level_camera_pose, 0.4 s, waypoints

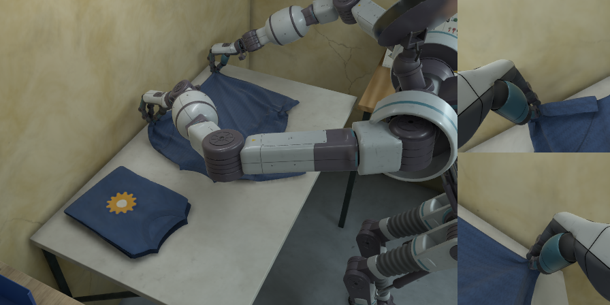R -79 1141 1905, -31 94 14, -87 -34 36, 0, tips 19 48 154, 30 63 155, 7 62 154. L -314 1088 1456, -30 94 15, 85 34 -41, 0, tips 20 -46 154, 29 -64 155, 6 -61 154. Base. Camera 1989, -1 66 75, 100 1 0
R480785726469594514413466536000t500500500i500500500m500500500 L421772614470594515585534459000t500500500i500500500m500500500 B500500500

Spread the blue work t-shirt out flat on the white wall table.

R479787727468594514413465536000t506534485i498478490m500493496 L420774615469594515585534459000t505469487i499523490m501508495
